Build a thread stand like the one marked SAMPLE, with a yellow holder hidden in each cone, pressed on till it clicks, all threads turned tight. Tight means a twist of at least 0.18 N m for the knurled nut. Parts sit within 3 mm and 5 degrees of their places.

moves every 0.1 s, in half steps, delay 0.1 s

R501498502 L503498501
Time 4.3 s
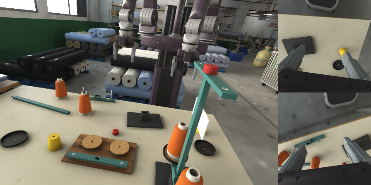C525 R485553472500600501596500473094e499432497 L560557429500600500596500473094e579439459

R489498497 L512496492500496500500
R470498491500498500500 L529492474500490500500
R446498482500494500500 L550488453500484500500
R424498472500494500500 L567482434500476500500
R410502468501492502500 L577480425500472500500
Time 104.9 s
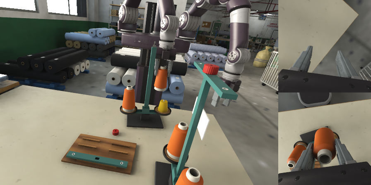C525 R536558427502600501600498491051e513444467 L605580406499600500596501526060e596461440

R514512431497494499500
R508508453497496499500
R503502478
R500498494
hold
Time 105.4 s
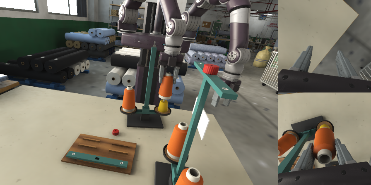C525 R539561414503600500600497495051e514454459 L605580406499600500596501526060e596461440

hold
hold
hold
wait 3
R499514503
R499530503
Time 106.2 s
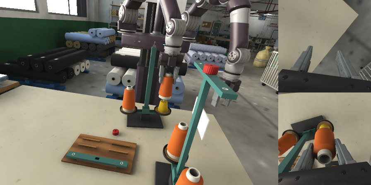C525 R539561414503600500600497495051e515454459 L605580406499600500596501526060e596461440

R499542503
R501548502
R501550502
R501548504
R501536504498498501500
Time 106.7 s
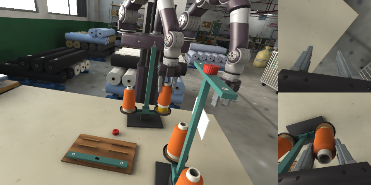C525 R539574414503600501600497495051e516463456 L605580406499600500596501526060e596461440

R501524504499498503500
R501514502499500504500
R503510501
R501506504
R501500502500500500517
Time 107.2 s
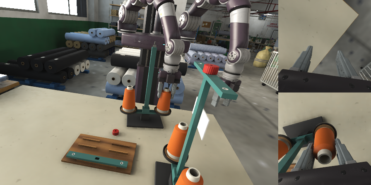C525 R540580414500600500600500496051e518469454 L605580406499600500596501526060e596461440

R499498503
hold
hold
R499494503
R499474503
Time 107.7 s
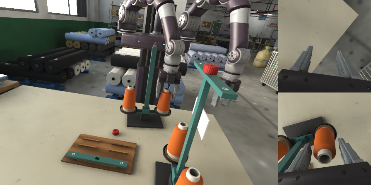C525 R540580414500600500600500496068e519469454 L605580406499600500596501526060e596461440

R497450505
R489430518500494500500
R479424538500486500500
R462444567501474502500
R451472585501466502500
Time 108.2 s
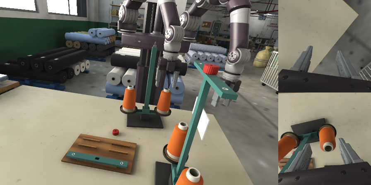C525 R537565419501600499600499503068e516457459 L605580406499600500596501526060e596461440

R441488584503462501500
R434492569503462501500
R425494543502462499500
R416496518502462499474
R407498492501462502500
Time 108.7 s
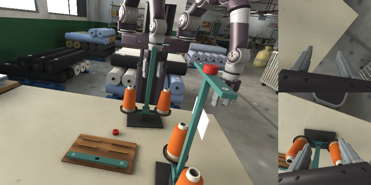C525 R521562435501600500593499536067e508444467 L605580406499600500596501526060e597461440

R401500473501462502500
R401500460501462502500
R409500451501462502500
R427500441501462502500
R447500433499462503500
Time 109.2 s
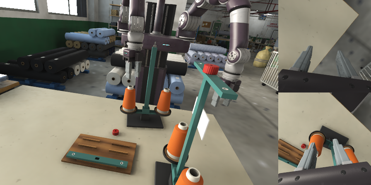C525 R497562425501600501575498566042e493444462 L605580406499600500596501526060e597461440

R469500424499464503500
R490498415499464503500
R508498407498464501500
R520500410498466501500
R519500429498474501500
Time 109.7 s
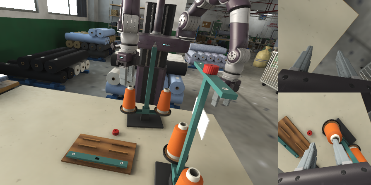C525 R494562403501600501550498587042e489454453 L605580406499600500596501526060e597461440

R514500451498482501500
R507498477498490501500
hold
hold
hold
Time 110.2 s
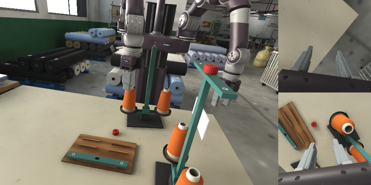C525 R496562394500600501539499592042e491461448 L605580406499600500596501526060e597461440

hold
B504495503
B511487508
B519478515
B526469520
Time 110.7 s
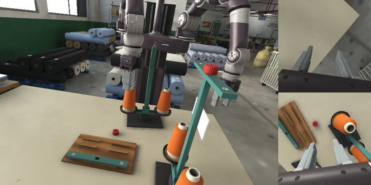C525 R496562392500600501538499593042e489461446 L604580405499600500596501528060e595461439

B532461524
B537456528
B541453531
B543450533
B544449533
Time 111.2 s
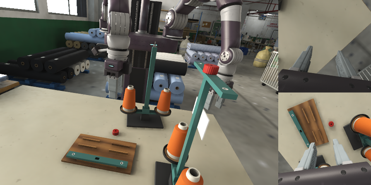C525 R484562372500600501528499596042e475461427 L591580397499600500593501537060e580461430

B542451532
B540454530
B535459527
B529465522
B523473517
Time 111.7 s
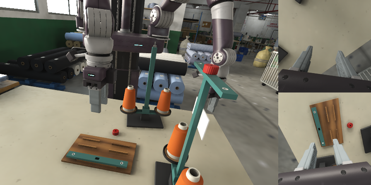C525 R475563350500600501518499598042e459461403 L578580386499600500588501547060e564461418

B515482511
B507491506
hold
hold
hold
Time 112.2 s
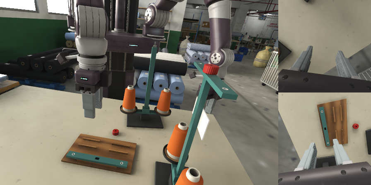C525 R473562344500600501515499599042e454461395 L575580383499600500587501550060e559461413

hold
hold
hold
hold
hold
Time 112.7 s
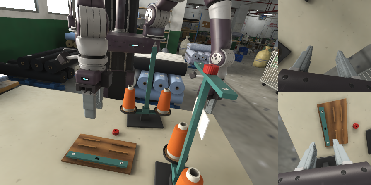C525 R473563344500600501515499599042e454461395 L575580383499600500587501550060e559461413

R499522503
R501548502
R501578502
R503596501
R503606503
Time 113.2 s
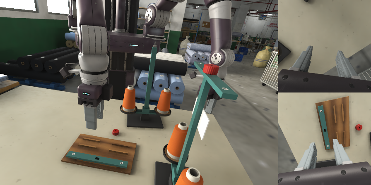C525 R473575344499600502515499599042e456468393 L576580383499600500587501550060e559461413

R503606503497500499500
R503604503
R503598503
R501582504
R499564503
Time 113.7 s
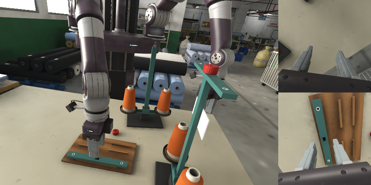C525 R475602345500600502515499599042e457492390 L576580383499600500587501550060e559461413

R499544503
R498526501
R498510501
hold
R499498503
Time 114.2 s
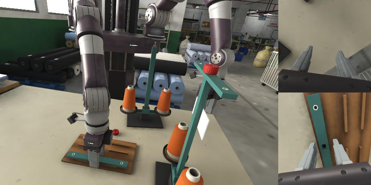C525 R475611345500600501515499599042e457503390 L576580383499600500587501550060e559461413

hold
hold
R498498501500500500460
R498498501500500500460
R499498503500500500460
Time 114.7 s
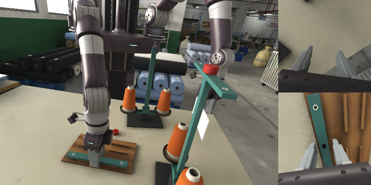C525 R475611345500600501515499599025e457503390 L576580383499600500587501550060e559461413

hold
R497494503
R496474501
R498452501
R499442503
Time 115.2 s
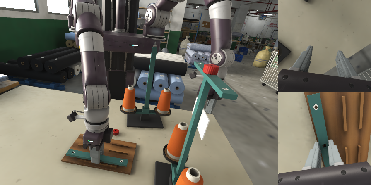C525 R475608345500600500515500599022e457501390 L576580383499600500587501550060e559461413

R499450503
R499470503
hold
R498496501
hold
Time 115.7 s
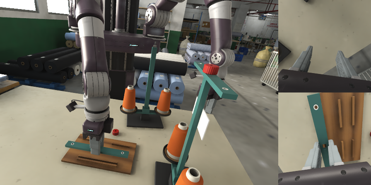C525 R475600345500600501515499599022e458492390 L576580383499600500587501550060e559461413

hold
hold
R499494503 L499494503
R499484503e500488500 L498484501e499488498
R499470503e499472498 L498470501e499474498
R497456503e497460499 L499456503e499462498
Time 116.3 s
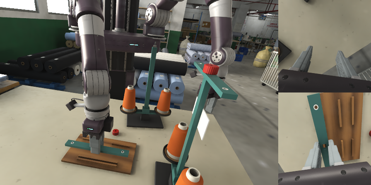C525 R475597345500600501515499599022e458490390 L576578383499600500587501550060e559460413

R497446503e498452501 L497446503e498452501
R498442501e498450501 L497442503e498450501
R499450503e500456500 L497450503e499456498
R499454503e500458500 L498454501e501458497
R499454503e498458501 L498454501e501458497
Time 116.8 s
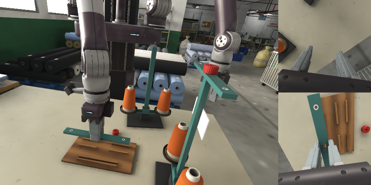C525 R475584345500600501515499599022e458478390 L575565383499600500587501550060e558447414

R498450501e498456501 L498452501e499456498
R496450501e497456499 L499452503e499456498
R497452503e497456499 L499452503e499456498
R499458503e500462500 L497458503e501462497
R499470503e500476500 L497470503e503472495
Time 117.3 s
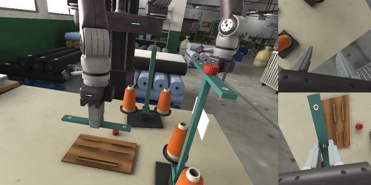C525 R475572345500600501515499599022e457465390 L576552383499600500587501550060e558435414

hold
L498494501
hold
hold
hold
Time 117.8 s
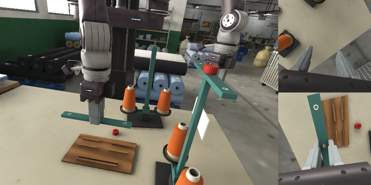C525 R475570345500600501515499599022e458462390 L575550383499600500587501550060e559431413

R507480517499498498500
R517462534
R530442554500496500500
R538430566501494502500
R542424573503494501500
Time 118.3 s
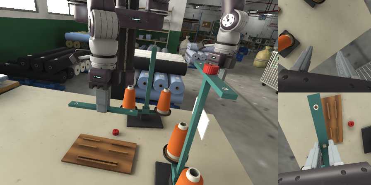C525 R479561352500600500513500599022e460452392 L575550383499600500587501550060e559431413

R543424575502494499500
R542424573502494499500
R542422573
R542422573502496499500
R543424575502494499500
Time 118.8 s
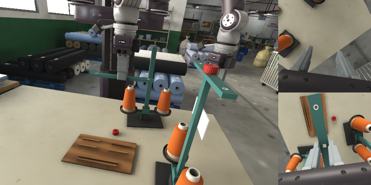C525 R491542371500600499508501600022e467430405 L575550383499600500587501550060e559431413

R543424575503494501500
R544422572503494501500
R544422572502494499500
R542424573502494499500
R542424573502494499500
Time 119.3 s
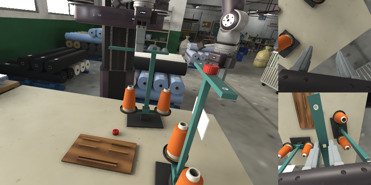C525 R503522389500600499503501600022e470413421 L576550383499600500587501550060e558431413

R542426573502494499500
R545438576502494499500
R546458578503494501500
R540492567
R530522547502496499500
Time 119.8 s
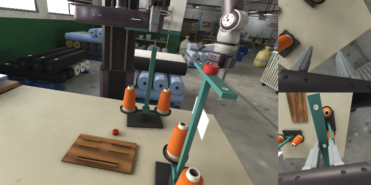C525 R515507408500600500497500600022e471403435 L575550383499600500587501550060e558431413

R515532527
R504528511 L498498501
R497516503
hold
hold
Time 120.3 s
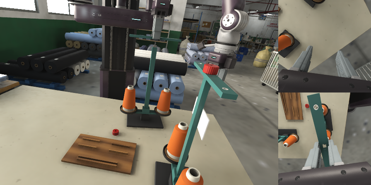C525 R518514413500600500496500600022e475406437 L576550383499600500587501550060e558431413

hold
hold
R501500502
R503502503
R503504501
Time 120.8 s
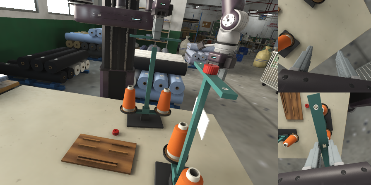C525 R518514413500600500496500600022e475407437 L576550383499600500587501550060e559431413

R499504503
R497506503
R497508503
R498508501
R498508501
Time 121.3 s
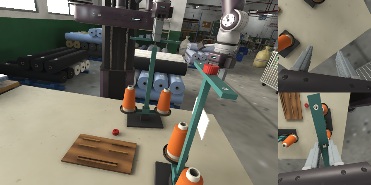C525 R519517413500600500496500600022e476408436 L576550383499600500587501550060e558431413

R499510503
R497510503
R497510503
R497508503
R496508501
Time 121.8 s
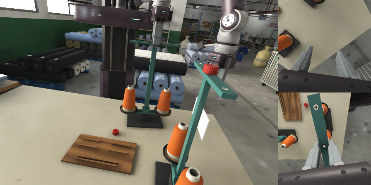C525 R519520413500600500496500600022e478410436 L576550383499600500587501550060e558431413

R496510501
R499508503
R499502503
hold
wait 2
R497498503500500500514
